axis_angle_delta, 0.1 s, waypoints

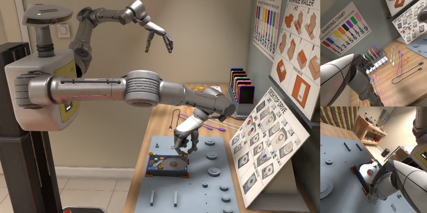R 602 -123 50, -4 -2 -100, -89 -46 4, 3, tips 17 36 122, 19 64 124, 7 47 80, -11 43 71. L 451 419 335, 0 0 -100, -100 0 0, 104, tips 9 10 133, 25 -112 135, 6 -113 135, -11 -113 131. Base. Camera 605 -1133 662, -9 92 -38, 100 9 -2

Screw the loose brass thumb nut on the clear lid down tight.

right position: 0.0 -0.1 0.0; rotation: 0.10 0.09 -0.99 3.2; gripper: 0.0; thumb: 0.1 0.5 0.0; index: 0.0 -0.3 0.0; middle: 0.0 0.0 0.0; ring: 0.0 0.0 0.0
left position: 0.0 0.0 0.0; rotation: 0.54 0.82 -0.20 0.2
base: 0.0 0.0 0.0
